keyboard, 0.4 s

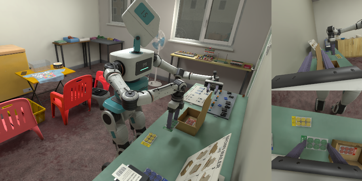R 261 625 845, -1 100 0, 59 0 81, 92. L 563 490 1048, -48 0 -88, -88 0 48, 40. Base. Camera 1520, 2 44 90, 100 -5 0

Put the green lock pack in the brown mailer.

R> d81 w66 x5
